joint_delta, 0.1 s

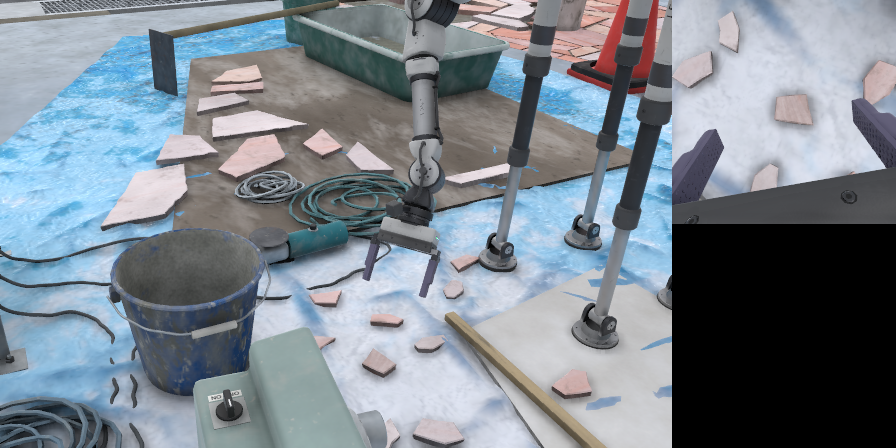R joints -111 -53 27 85 -34 -19 -87, 559 20 177, 48 36 -80, 59 -81 -1, 110. Torso joints 410. Camera 1178 951 917, -40 -78 -48, -90 44 3

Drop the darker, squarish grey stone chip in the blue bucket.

R498493498511507495498500 T474
